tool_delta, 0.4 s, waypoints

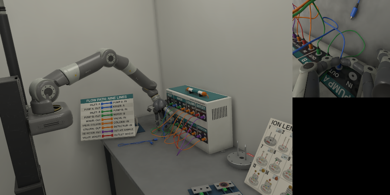R 88 610 1661, 39 85 -36, -44 52 73, 0, tips 0 -14 158, 30 109 168, 0 7 160, -30 109 169. Base. Camera 689, -3 25 97, 99 11 0

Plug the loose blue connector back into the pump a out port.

R499500500500500500513t500495500i500516489m500510501r500515489
